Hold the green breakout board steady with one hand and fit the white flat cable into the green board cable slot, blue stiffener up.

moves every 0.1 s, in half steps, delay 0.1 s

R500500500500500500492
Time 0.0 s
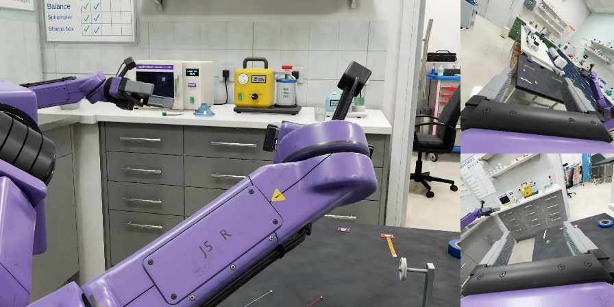C513 R527529407511507599598518488094e451562325 L455529552590507457463460416094e326539554

R501508517494502500500
R501522546487502500484
R501538580477504499500
R503550609471506500492
R504554626467506499500
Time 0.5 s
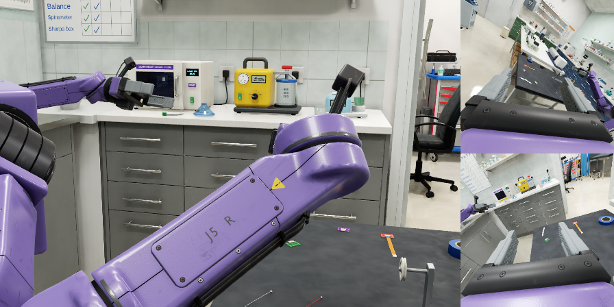C513 R528533415513514598597517485070e453560325 L455529552590507457463460416094e326539554

R504554635465506498491
R503552637465508498500
R503552638465508500492
R503552638466508500500
R503552638466506500492
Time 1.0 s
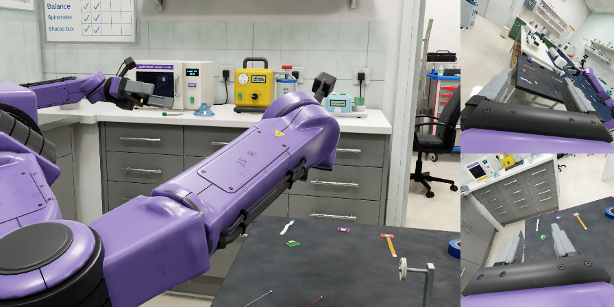C513 R529544442517537591597512477053e467544326 L455529552590507457463460416094e326539554

R503552637466506500500
R503554637466508502492
R504556635466508502500
R504560635466508502500
R505566631463508504500
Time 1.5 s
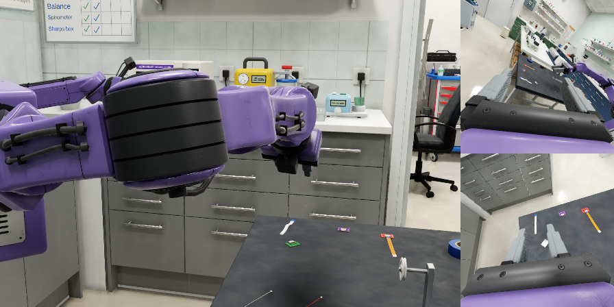C513 R530554469520558579595507471037e486516345 L455529552590507457463460416094e326539554

R504574626461508505500
R503584616457510506500
R503592601457510506500
R502592578463508506500
R501588552474506503500
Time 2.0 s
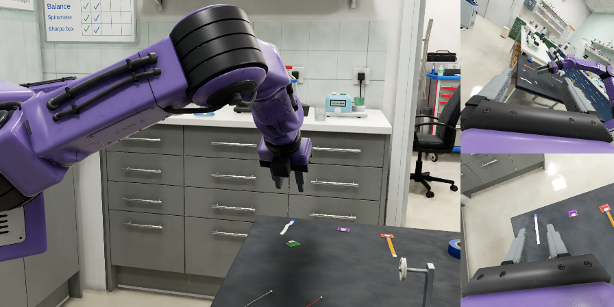C513 R531571492521579558593502464037e496502381 L455529553590507457463460416094e326539554

R500568529
R500540513494502500500
R501516504
hold
hold
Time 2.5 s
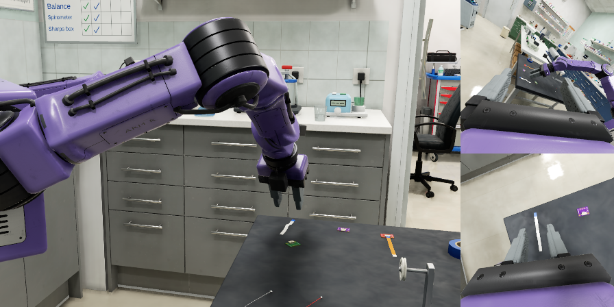C513 R531581497521584550593500462037e497504395 L455529552590507457463460416094e326539554

hold
R503520511500500500489
R504540522500500500479
R507552527
R507552525500502500500
R506544516
